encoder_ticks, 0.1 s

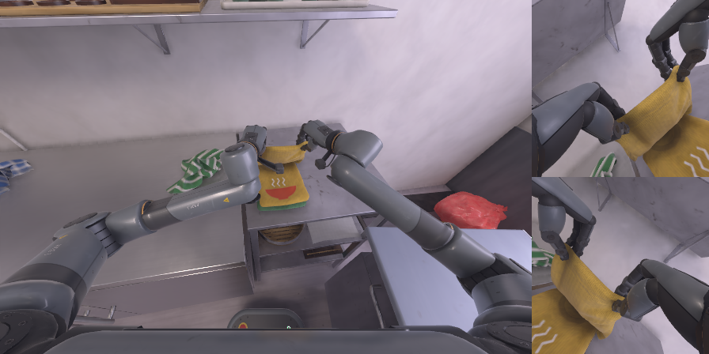R joints 22 51 -30 123 23 -44 37, 614 -121 205, 47 23 -85, 76 38 52, 2, tips 15 33 123, 24 51 125, 6 53 126, -13 48 121. L joints 42 40 -57 120 -7 -74 72, 596 17 205, 52 -6 -85, -84 12 -53, 2, tips 17 -34 123, 24 -53 126, 6 -52 126, -13 -48 121. Torso joints 702. Base. Head 0 49. Camera 128 0 584, 66 0 -75, 0 -100 0
2295,2631,1707,3450,2308,1542,2466,2,15,33,123,24,51,125,6,53,126,-13,48,121,2521,2503,1399,3410,1967,1203,2867,2,17,-34,123,24,-53,126,6,-52,126,-13,-48,121,702,0,0,2048,2048,2601

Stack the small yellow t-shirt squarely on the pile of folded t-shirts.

2240,2638,1716,3487,2277,1551,2473,0,21,69,107,22,28,113,6,39,119,-13,48,121,2497,2503,1375,3435,1930,1187,2884,0,22,-70,106,22,-29,114,6,-38,119,-13,-48,121,702,0,0,2048,2047,2601
